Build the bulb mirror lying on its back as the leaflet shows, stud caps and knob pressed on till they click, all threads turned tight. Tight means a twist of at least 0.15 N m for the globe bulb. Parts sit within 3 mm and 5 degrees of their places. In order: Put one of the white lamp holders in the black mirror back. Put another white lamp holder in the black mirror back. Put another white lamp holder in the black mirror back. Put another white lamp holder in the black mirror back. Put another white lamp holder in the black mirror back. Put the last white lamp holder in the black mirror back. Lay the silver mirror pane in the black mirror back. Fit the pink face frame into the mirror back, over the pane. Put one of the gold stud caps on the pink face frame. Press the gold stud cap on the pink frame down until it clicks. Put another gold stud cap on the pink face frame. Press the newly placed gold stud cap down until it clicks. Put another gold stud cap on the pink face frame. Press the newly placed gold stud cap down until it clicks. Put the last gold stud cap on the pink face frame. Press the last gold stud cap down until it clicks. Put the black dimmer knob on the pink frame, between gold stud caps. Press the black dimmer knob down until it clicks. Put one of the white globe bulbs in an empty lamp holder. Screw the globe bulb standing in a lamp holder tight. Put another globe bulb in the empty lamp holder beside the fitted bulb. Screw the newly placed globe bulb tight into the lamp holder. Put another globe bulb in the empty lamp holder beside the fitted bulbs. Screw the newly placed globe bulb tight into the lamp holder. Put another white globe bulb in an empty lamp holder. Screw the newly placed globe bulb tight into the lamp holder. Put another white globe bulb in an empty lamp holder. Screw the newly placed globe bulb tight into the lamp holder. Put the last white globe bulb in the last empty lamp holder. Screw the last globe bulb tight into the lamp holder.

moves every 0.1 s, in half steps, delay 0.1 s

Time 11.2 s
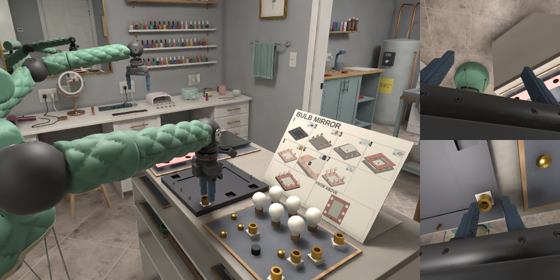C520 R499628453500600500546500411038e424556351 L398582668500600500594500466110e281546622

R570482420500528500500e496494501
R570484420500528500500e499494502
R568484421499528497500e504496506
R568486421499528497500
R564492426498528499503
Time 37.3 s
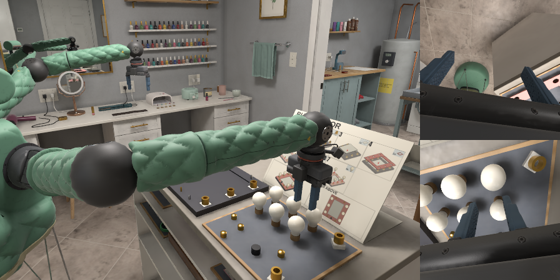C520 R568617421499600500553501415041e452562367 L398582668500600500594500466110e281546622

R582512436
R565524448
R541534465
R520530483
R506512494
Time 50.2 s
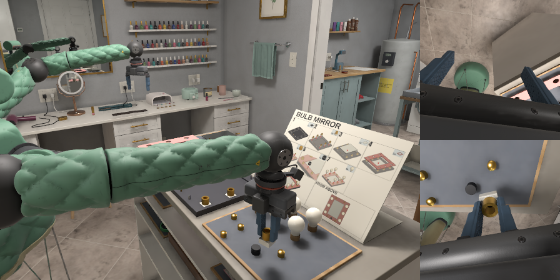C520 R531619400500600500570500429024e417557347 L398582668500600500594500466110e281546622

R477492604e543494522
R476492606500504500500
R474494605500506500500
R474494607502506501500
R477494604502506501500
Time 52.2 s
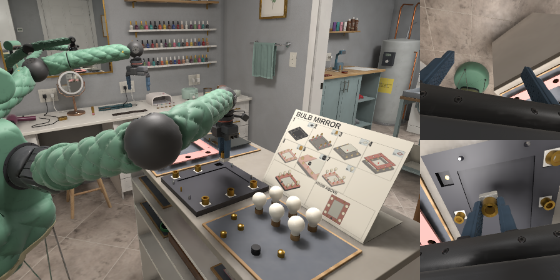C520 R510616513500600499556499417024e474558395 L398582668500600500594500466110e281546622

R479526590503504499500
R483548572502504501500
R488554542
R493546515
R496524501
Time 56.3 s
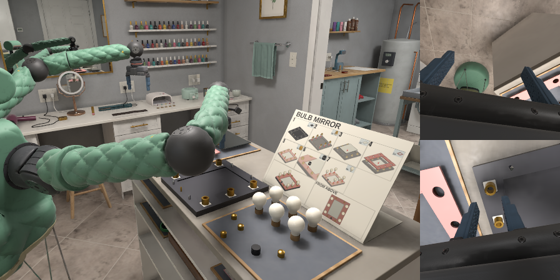C520 R507615532500600500552500415038e485568407 L398582668500600500594500466110e281546622

B502485478
B502475464
B502466453
B503460445
B503459443
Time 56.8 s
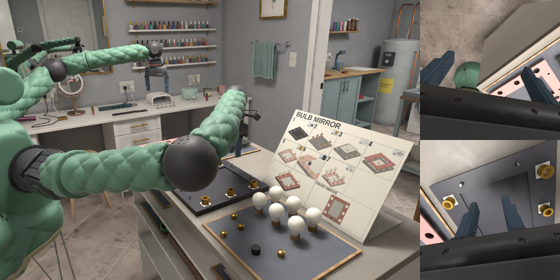C520 R528616499500600500540500408038e488568378 L440582648500600500589500453110e317546619

B503462447
B502468454
B502477466
B501488482
hold
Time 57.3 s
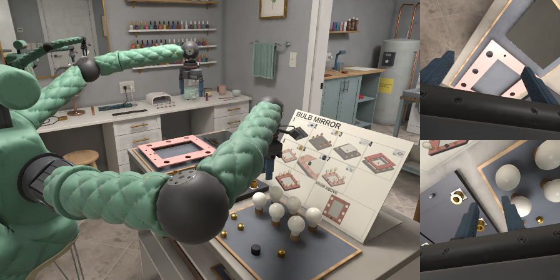C520 R544616463500600501527501404038e488568350 L477581623499600500581501442110e350546612

hold
hold
hold
hold
hold
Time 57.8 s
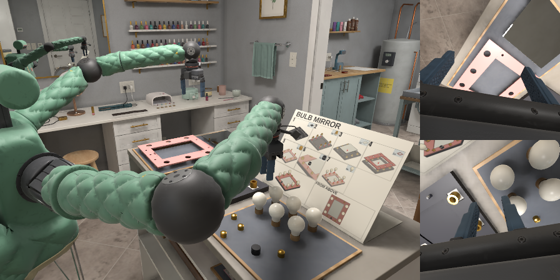C520 R544616463500600500527500404038e488568349 L477582623500600500581500441110e352546612

hold
hold
hold
hold
R496498520500490500500 L503504499500494500495
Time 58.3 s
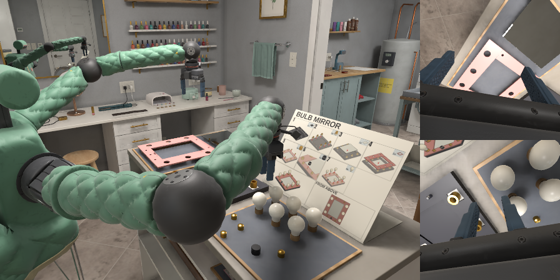C520 R543615464500600500527500404038e488568349 L477582624500600500581500442110e351546612

R493500540500480500500 L506512502500488500490
R492502544500480500500 L507514504500486500500
R493500535500484500500 L505510504500490500500
R491496529500486500500e543572535 L500504500500492500500
R492496525501486498500e541570536 L498502499501494498500
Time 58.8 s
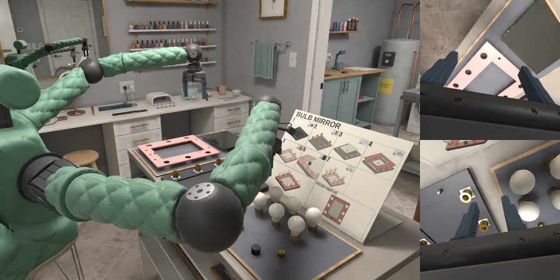C520 R543616474499600500541500409038e498581357 L479585625499600500586500450100e353547612

R493498523501488498500e528536530 L500504500501494498500
R493498527500486500497e515480530 L504508501500492500493
R492500537500482500500e504424533 L506512502500488500500
R492500546500478500500e496388539 L507514504500486500500
R490498549502476501500e493380548 L506514506500484500493
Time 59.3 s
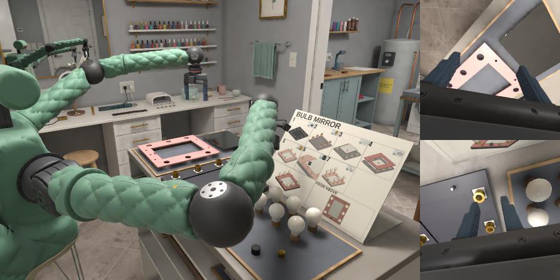C520 R542617483500600499555500416035e501574364 L481588625500600500591500458093e355548611

R489498561502472501500e498386565 L509518505500482500500
R489498574503466499500e508406580 L513522504501478498493
R489500580501462498500 L515528505501476498500
R489502580500460500497 L517530506500474500493
R488500582502462501500 L515528505500474500500
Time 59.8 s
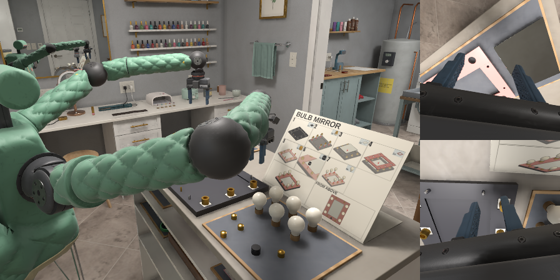C520 R540617502500600499578500437032e502551382 L485595627500600500597500477072e359551610

R487500580502462501500 L513524504500476500494
R487498580503462499500 L513522506500476500500
R486500582503462499500 L515524505501476498493
R488500582502462501500 L515528505501476498500
R489500580500462500497 L515528507500476500493
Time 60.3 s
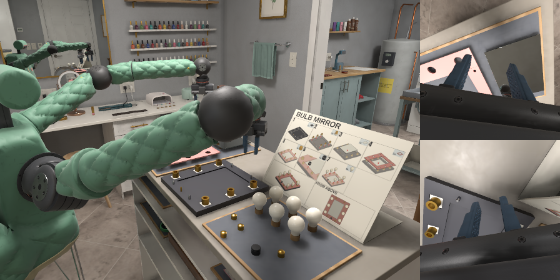C520 R538619524499600500595501468032e505542403 L490603628500600500600500499059e363555609

R489500579501464498500 L515526507500476500500
R487500580501462498500 L515526505500474500493
R487500580502462501500 L513526504500474500500
R488500582502462501500 L513526504500476500493
R489500580502462501500 L515526507503476499500
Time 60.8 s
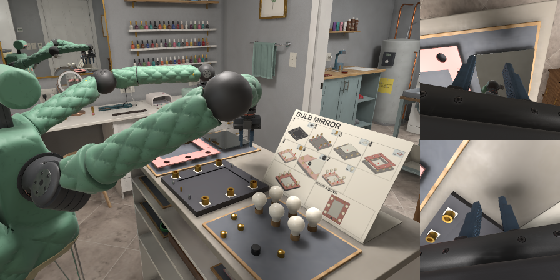C520 R536620546499600500600501502029e507539424 L495611630499600499598501522038e369559607

R489500580501462498497 L515526507503476499494
R486500582501462498500 L513528504500476500500
R487500580500464500500 L513528504500476500495e545532477
R487502580502464501500 L511526504500478500500
R488504576503464499500 L510524501501482498497
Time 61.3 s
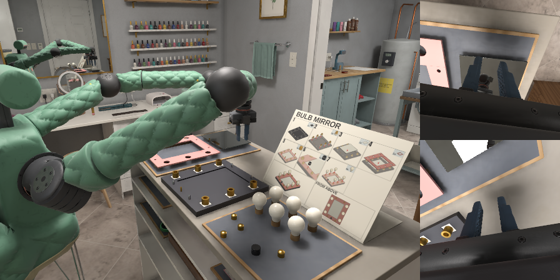C520 R533621567499600500594501535026e507539445 L499619632499600500591501542027e374563605

R491508560501472498500 L508524502501486498500
R493512540500480500497 L503520503500490500500
R496508520502490501497 L500510500500494500500
R496500505503498499497
R496494499501500498500
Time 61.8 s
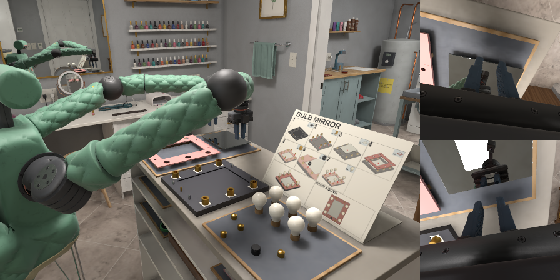C520 R533624577500600500587500550023e507541454 L501624633500600500587500550024e376565604

hold
hold
hold
R498498499 L498498499
hold
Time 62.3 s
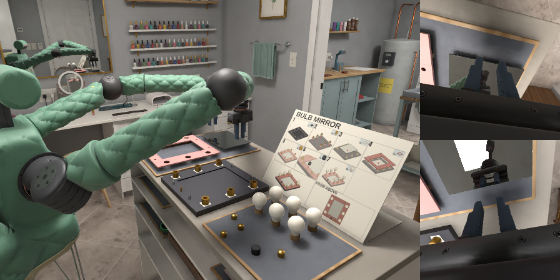C520 R533624577500600500587500550023e507541454 L501624633500600500587500550024e376566604

hold
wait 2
L494496498
R499496497 L492494498
hold
hold
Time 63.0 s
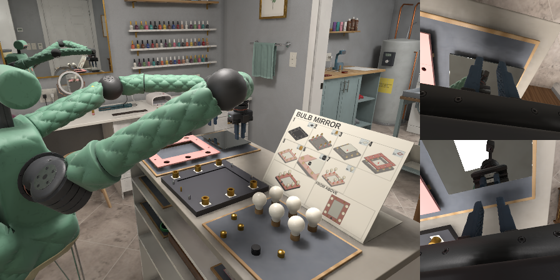C520 R533624577500600500587500550023e507541454 L501623632500600500587500550024e375565605

hold
hold
Le525538495
Le520554502
Le524560504
Le527560500
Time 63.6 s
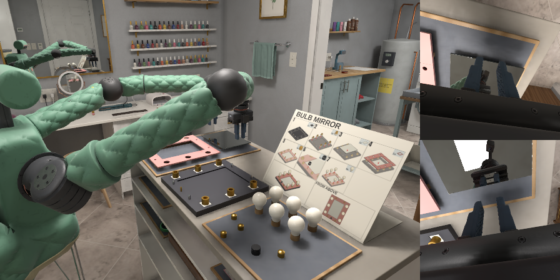C520 R533624577500600500587500550023e507541454 L501623632500600500587500550024e375570607

R496498499 L497500497e526558498
R496514501 L499516496e523552495
R495532503 L501536496
R496546505 L503546497
R497544503 L501546496
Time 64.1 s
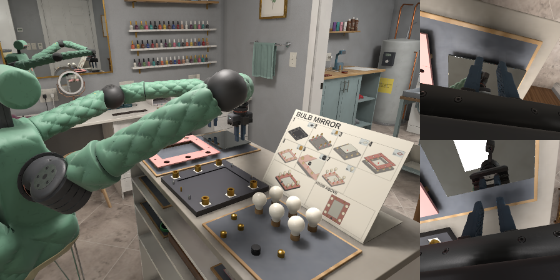C520 R532629577500600500587500550023e508543456 L501629632500600500587500550024e376579609

R496530501 L499532497
R496512499 L496514499
R495500503 L497502495
R492498506 L501498490
R491496510 L502498488
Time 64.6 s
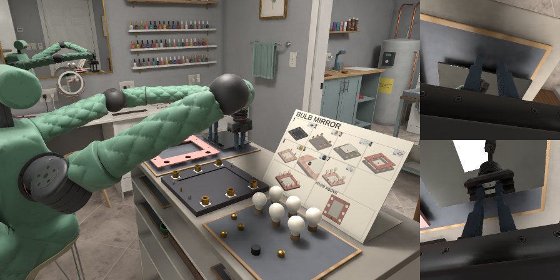C520 R532635578500600500587500550023e509545457 L502635631500600500587500550024e376582610

R493496508 L503496490
R492496510 L504496489
R491496510 L505498485
hold
R491494510 L505494485
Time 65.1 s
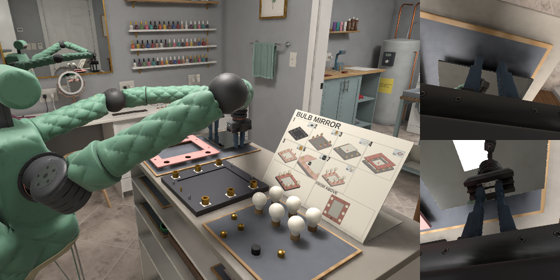C520 R532635579500600499587500550023e508545458 L502635631499600501587500550024e376581609

R489476507 L504478482
R491456503504498501500 L502456475497498497500
R494450487504490501500 L491450451497490497500
R497460472503480503500 L478460424497482497500
R500476462503474503500 L475478408497476497500
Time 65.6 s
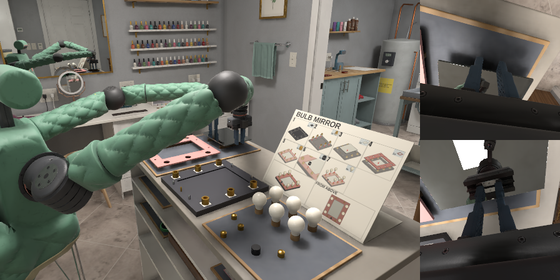C520 R533629576501600498584500554023e508543453 L500629627499600502584500555024e372576611

R502486461504472501500 L475490402497474497500
R502492463504472501500 L476494400496472499500
R500494462503472503500 L476494398494472498500
R496492461503470503500 L477494396495472496500
R494492460503472503500 L478494394495472496500
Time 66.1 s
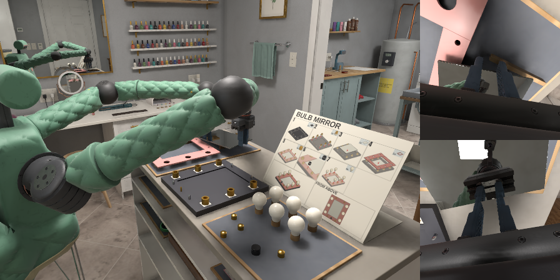C520 R536628564501600498568500573023e511546441 L492628605498600502568500574024e365572615

R492492460503472503500 L478492392497472497500
R491492463503472503500 L481492395497472497500e510508495
R491492463503470503500 L483492396496472494500
R488492465503470505500 L485494396496472494500
R486494464503472505500 L485492396497472495500
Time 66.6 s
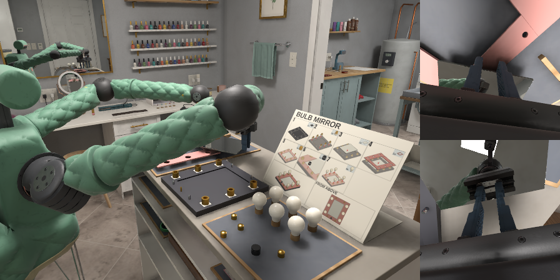C520 R538627552502600499546500589023e513550428 L485628580498600502546499589025e364568615

R485494463501472504500 L487494397497472495500
R483494463501472504500 L490494396497472495500
R482494465501472504500 L491494398497472495500
R480494464503472505500 L493492399497472495500e535488471
R478494464501472504500 L493494397497472495500e535488469
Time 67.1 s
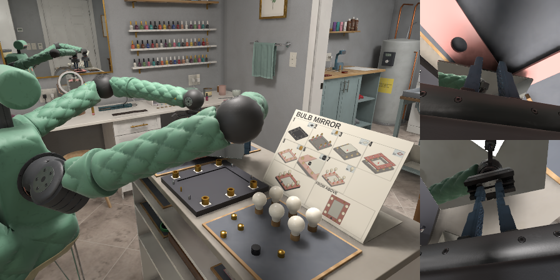C520 R538627542502600499522500598023e514554416 L479628555498600501522499598024e368563610

R476494463501472504500 L497494398497472495500e538490468
R474494462501470504500 L497494400497472495500
R472494462500472506500 L500492401498474493500
R472496462500472506500 L500492403498474493500
R471496461500472506500 L502492402500472494500
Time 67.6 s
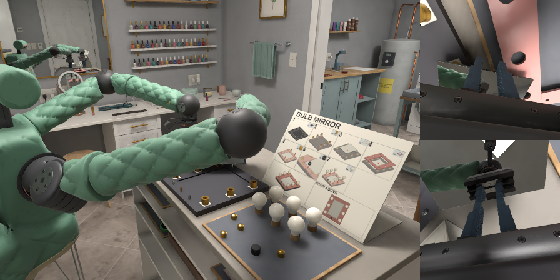C520 R536627531502600500496500600023e514559406 L476628530498600501496499600024e375557601

R469494459501472504500 L504494403500472494500
R467494458499472504500 L506494403500472494500
R465496457498472506500 L506494403499472496500
R465496457498472506500e502534469 L509492408499472496500
R466498455498472506500e501538465 L510492411500472494500
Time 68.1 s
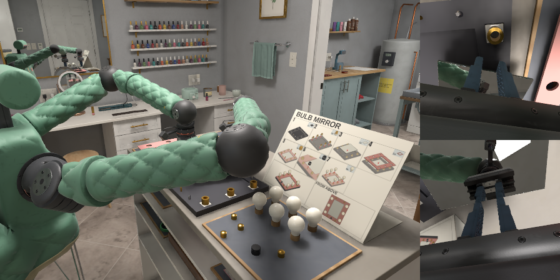C520 R531627521502600501471500596023e513566395 L474628504497600500470499595024e385552588

R464498455498472506500e498532466 L511492413500474494500
R464498457498474506500e498532468 L512496418500474494500
R466508462498478506500 L511506434502478494500
R472520470496484505500 L511518453502484494500
R479526481 L511522478
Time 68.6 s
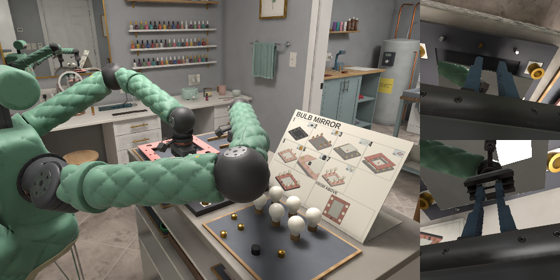C520 R526629512502600502450499586023e512575385 L474629482498600500449499586024e394548574

R484526491497496503500 L509522497
R485516495 L508512507
hold
hold
hold
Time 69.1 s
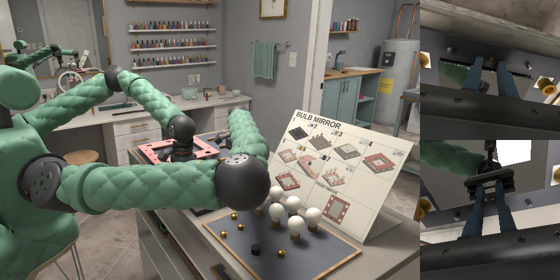C520 R526633511502600501447500585023e512576385 L475634479498600499448500585024e395550573

hold
R487500496500500506500 L508496509505500497500
R486504498503500509500 L507498511509500499500
R487506496503500509500 L508500509509500499500
R487504494502500507500 L508500507507500498500
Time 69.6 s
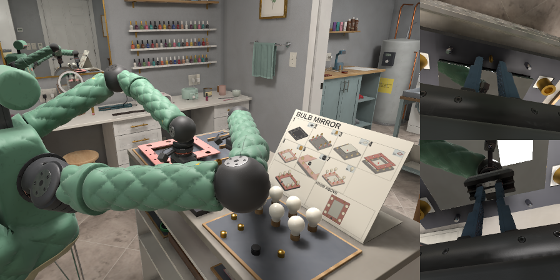C520 R525634511500600504447497585023e512578383 L475634480496600502447497585024e396549571

R487502494 L506500508
R489500496 L506500508
R489500494 L506498506
R490498492 L507498504
R492496491 L508496501
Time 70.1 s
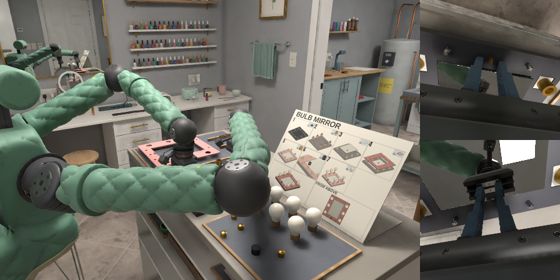C520 R525636511499600505447495585023e512579383 L475636480496600503447495585024e396550571

R494496492 L506494500
R494496494 L504494501
R495496496 L502494501
L500494500
R497496497
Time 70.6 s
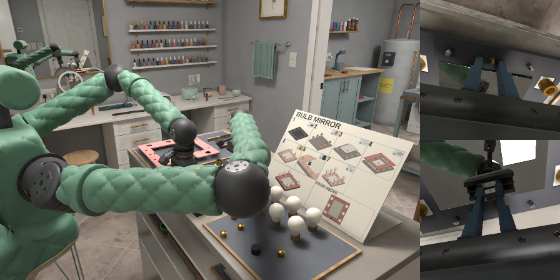C520 R526636511498600505447495585023e512579383 L475636479496600504447495585024e397549570

L498494499
R498496499
R499496502 L494496498
R501496503 L492498498
hold
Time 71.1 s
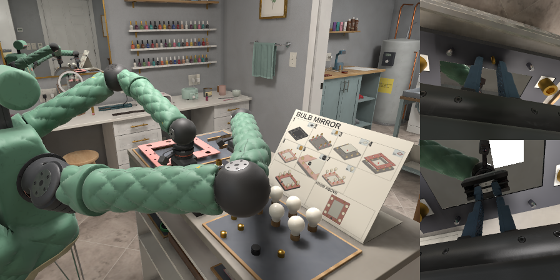C520 R526636511497600504447495585023e512578383 L475635479497600504447495585024e396549570

hold
hold
R497494501497500497500 L496498501497500497500
R497494503491500495500 L494498500491500495500
R495496503493500496500 L493498502493500496500
R494500500 L497500503
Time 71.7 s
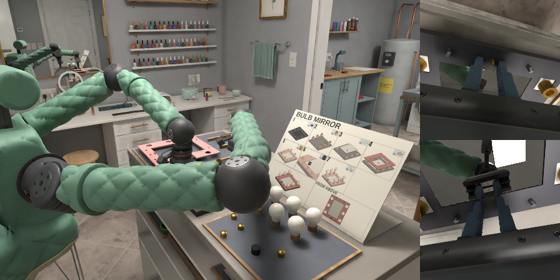C520 R526635511499600500447499585023e512575386 L474635479499600500447499585024e395550573

R494500494 L502498501
R494496494 L503498499
R493496496 L501496503
R492496498 L501496504
R492496499
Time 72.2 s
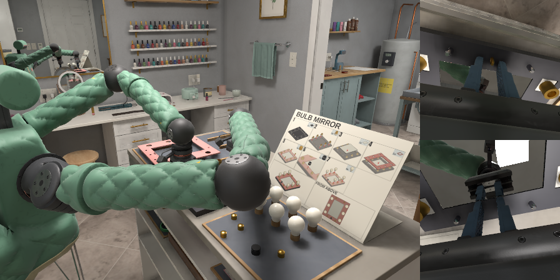C520 R526636510500600500447500585023e512576385 L475636480500600500447500585024e395550573

hold
R496496501
hold
R497498501
R499498502 L496498499
R499496502 L494498498
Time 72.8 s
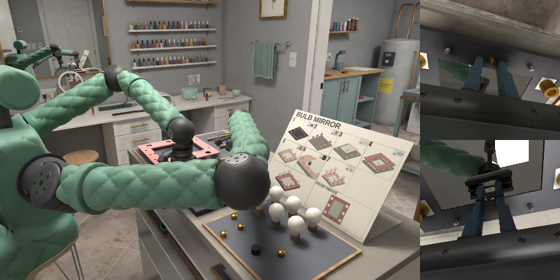C520 R525636511500600500447500585023e512576386 L475636480500600500447500585024e395550573

R499496502
R499496502 L495496496
R501496503 L493496496
hold
hold
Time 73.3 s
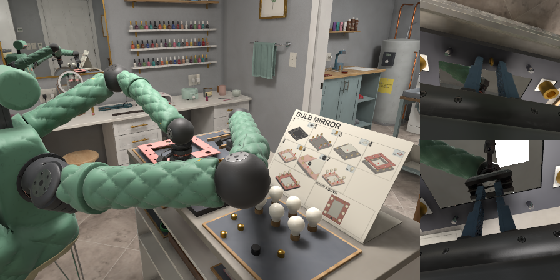C520 R526636512499600500447500585023e512575386 L474636479500600500447500585024e395550573

hold
R498472499 L498474499
R498448499e500490506 L496452499
R496440499e500490506 L496444501
R496450499e500490506 L496452501
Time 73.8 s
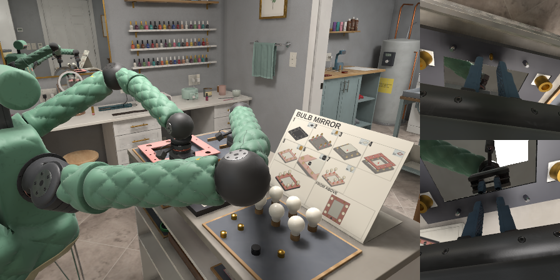C520 R526628512500600500447500585023e512574386 L474628479500600500447500585024e393547573

R496470499e501494509 L498470499
R497488501
hold
R498496499
B500500499
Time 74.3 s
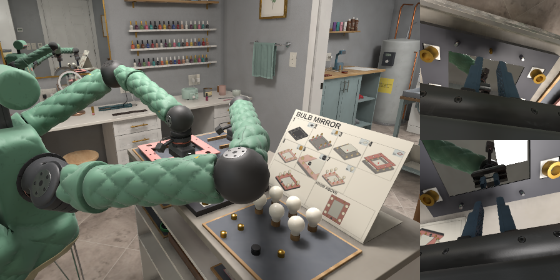C520 R526625512499600500447500585023e512573386 L474625479500600500447500585024e393545573

B502505493
B505514480
B509524466
B513533453
B517542441
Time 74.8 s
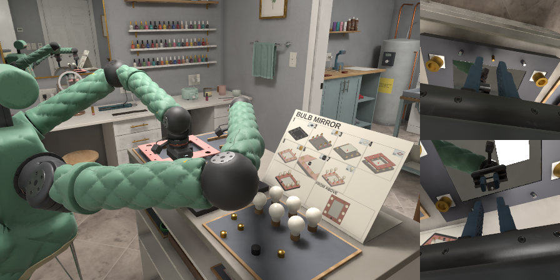C520 R525625502499600500455500589023e500572379 L471625474500600500455500589024e397545576

B520548432
B522551427
B523553423
B523553423
B522552427
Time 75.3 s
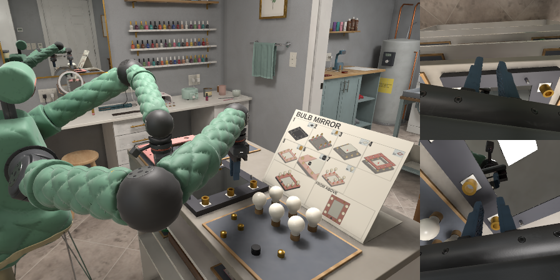C520 R517625475500600500480500598023e460573362 L457625463500600500480500598024e414545579

B520548432
B517541441
B513533453
B510525465
B506514479
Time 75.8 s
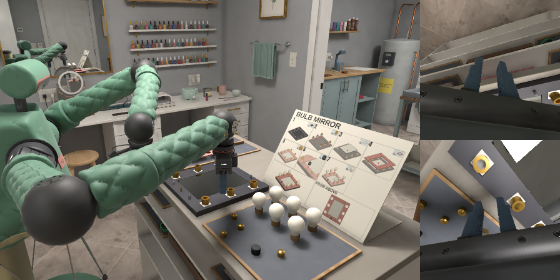C520 R506625457500600500500500600023e428573357 L445625457500600500500500600024e426545579

hold
hold
hold
hold
hold
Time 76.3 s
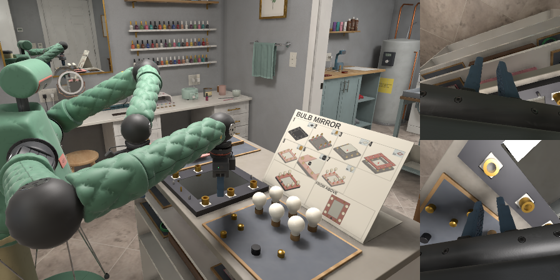C520 R506625455500600501501499600023e426573357 L445625456500600500501500600024e427545579

hold
hold
hold
R489496520500522500505 L497496528500522500503
R483494541500544500509 L497494562500544500509
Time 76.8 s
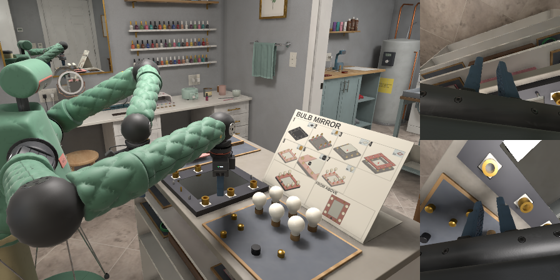C520 R505625456500600501507499600024e427572358 L445625458500600501507499600024e427546581

R476492560500554500500 L498494592500554500500
R474492567500556500506 L496494608500556500514
R471494570500554500500 L496494610500554500500
R468494572500554500505e532464544 L497494606500554500505
R470494572500554500500 L497494606500554500500
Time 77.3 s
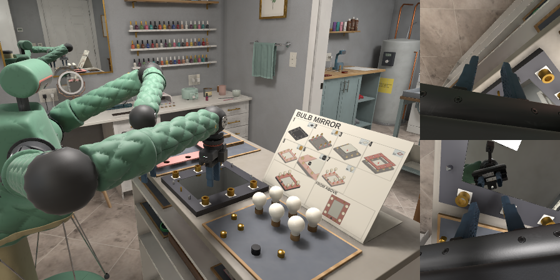C520 R499624474500600500554500584043e433560367 L445624485500600500554500584043e426552608

R470494572500554500506 L496494608502554501506
R469494576500554500500 L496494610502554501500
R469492576500554500505 L496494610500554500505
R469492576500554500500 L496494608500554500500
R469494576502556501506 L498494611502554501505e463536595
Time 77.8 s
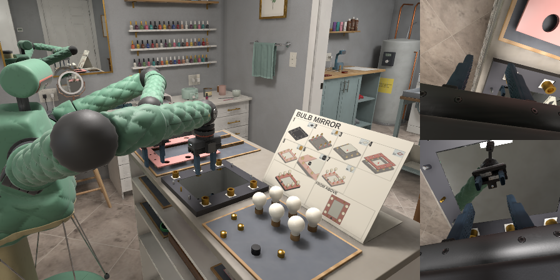C520 R492623494500600500588500548054e439546381 L445623513501600500588500548054e419561637

R470494574502556501500e529460566 L496494608502554501500e458536591
R470494574500554500505 L496494608500556500506e453540592
R470494574500554500500 L496496608500554500500e450544589
R471492577500556500506 L497494613502554501505e444540587
R469492576500554500500 L496494610502554501500e441540584
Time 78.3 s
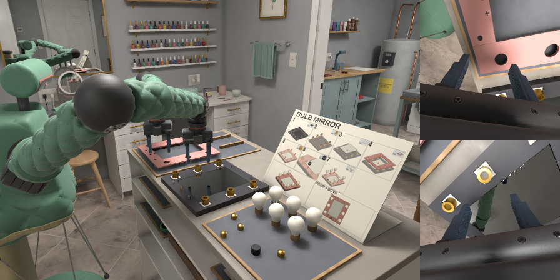C520 R485622514500600500600500499071e444533399 L446623543500600500600500500070e405570662

R470492574500554500505e527474574 L496494608500554500505e439542577
R470494574502554501500e538502563 L496494608500554500500e436542574
R470496574502554501506e545518561 L498494609502556501506e433540571
R470496572500554500500e542512566 L498494609502556501500e433538564
R470496572500554500504e539510567 L496494608500554500505e429538563
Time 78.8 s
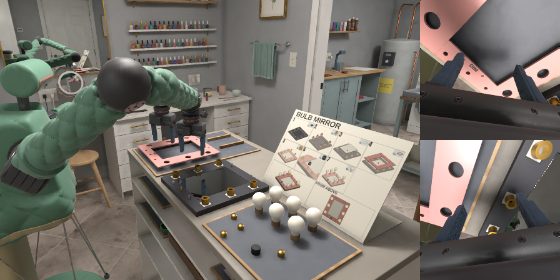C520 R478621534500600500588500452082e451530415 L446622571500600500587500451081e387579682

R471498569500554500500e535510566 L495496608500554500500e429538557
R476502560500554500500e534518557 L497498600500554500500e436536549
R481504546501554498500e524510550 L498506579502554501500e451534535
R485508533502552501500e521512540 L499512554502552501500e469532524
R493504517502532501500e517512525 L498506525501532498500
